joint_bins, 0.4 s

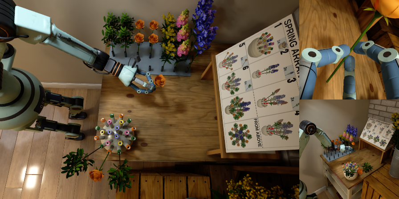R joints -10 23 116 41 -48 64, 628 -7 189, 89 -33 -30, -33 -94 6, 9, tips 0 -7 144, 12 8 147, -14 9 146. Torso joints 204. Base. Camera 589 -324 955, 4 32 -95, 100 1 4

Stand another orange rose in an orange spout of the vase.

138 130 104 205 128 66 0 128 128 128 128 128 128 128 128 128 128 128 128 128
